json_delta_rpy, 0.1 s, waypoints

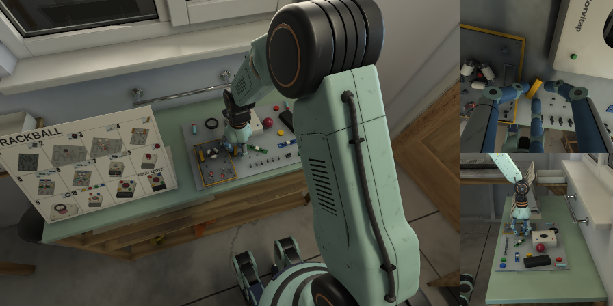R 466 30 32, -1 0 -100, -32 -95 1, 29, tips 0 -22 146, 20 12 146, -19 11 146. Base. Head -17 57. Camera 46 189 698, 52 -16 -84, -30 -95 0

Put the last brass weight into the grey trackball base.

{"arm": {"position": {"x": 0.0, "y": 0.0, "z": -6.0}, "thumb": {"thumb_x": 0.0, "thumb_y": 0.8, "thumb_z": -0.1}, "index": {"index_x": 0.1, "index_y": 0.1, "index_z": 0.0}, "middle": {"middle_x": 0.6, "middle_y": 0.1, "middle_z": -0.1}}, "base": {"forward": 0.1, "left": -0.1, "turn_left": 0.0}, "head": {"pan": 0.0, "tilt": -0.4}}
